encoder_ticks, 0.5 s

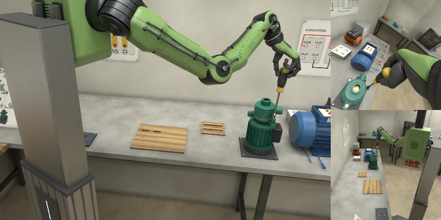R joints 44 34 76 -95 48, 604 -498 385, 5 2 -100, 42 -91 0, 24, tips 14 27 124, 24 65 125, 5 68 124, -11 43 56. Torso joints 924. Base. Camera -530 -760 767, 72 52 -46, 60 -80 2
2544,2434,2908,966,2590,24,14,27,124,24,65,125,5,68,124,-11,43,56,924,0,0,2048

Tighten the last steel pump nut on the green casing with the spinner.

2566,2425,2877,974,2479,30,14,24,124,24,69,125,5,71,125,-11,43,55,923,0,0,2048
